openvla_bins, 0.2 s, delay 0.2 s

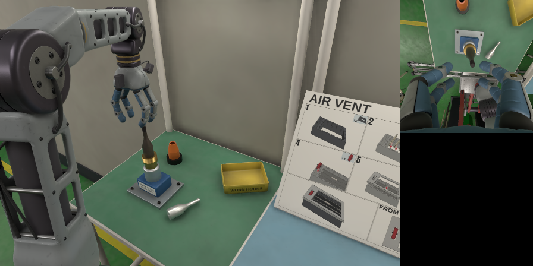R -180 -44 816, 1 88 47, 88 21 -43, 50, tips 18 -33 147, 18 33 147, -18 32 146, -18 -32 146. Camera 684, -6 -83 -55

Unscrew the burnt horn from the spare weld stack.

129 149 142 137 178 153 100 128 128 128 128 128 128 128 128 128 128 128 128
